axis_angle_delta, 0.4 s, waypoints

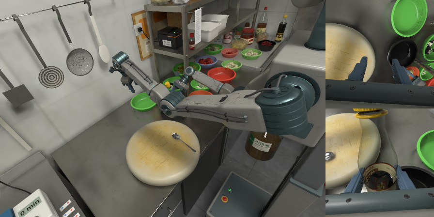R 718 -55 997, 23 73 -64, 95 -31 -2, 59. L 809 178 1177, 9 -25 -96, 37 -89 27, 51. Camera 58 676 1715, 56 -52 -64, -75 -66 -12

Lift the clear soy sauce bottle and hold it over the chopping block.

right position: 7.0 8.4 1.3; rotation: 0.88 -0.42 0.22 11.8; gripper: 4.9
left position: -0.2 -9.4 0.5; rotation: 0.41 0.08 -0.91 18.7; gripper: 4.8
